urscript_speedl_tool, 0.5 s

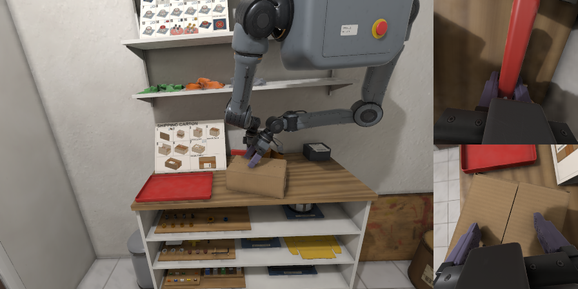R 128 422 916, -58 81 -3, -5 0 100, 93. L 162 498 1157, -12 99 8, 3 -8 100, 26. Base. Camera 545, -2 34 94, 100 7 0

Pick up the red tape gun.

speedl(in_tool([0.000, 0.000, 0.000, 0.00, 0.00, 0.00]), a=5) # right
rq_move(1) # right
speedl(in_tool([0.029, -0.027, -0.125, -0.37, 0.48, -0.05]), a=5) # left
rq_move(255) # left
set_base([0.000, 0.000, 0.000])
